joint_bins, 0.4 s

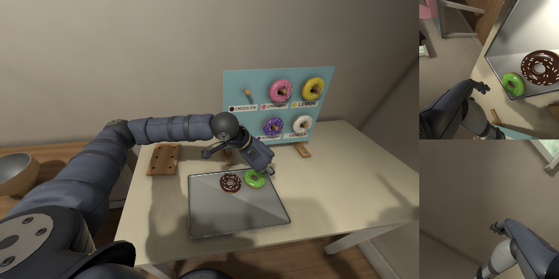R joints 50 68 -4 137 19 -102 138, 473 -429 471, 100 2 -1, 2 -100 -3, 96, tips 15 -12 123, 21 106 124, 4 106 125, -13 107 122, -28 104 102. L joints 73 38 -73 117 69 -60 -66, 517 19 130, 77 -15 -62, 46 81 37, 94, tips 15 8 124, 24 -101 125, 6 -101 125, -10 -41 66, -22 -40 59. Torso joints 594. Head 24 42. Camera 127 34 533, 68 30 -67, 41 -91 0

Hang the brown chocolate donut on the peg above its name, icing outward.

128 128 128 128 128 128 128 255 128 128 128 128 128 128 128 128 128 128 128 128 128 128 128 96 176 144 146 178 159 114 249 128 128 128 128 128 128 128 128 128 128 128 128 128 128 128 128 128 128
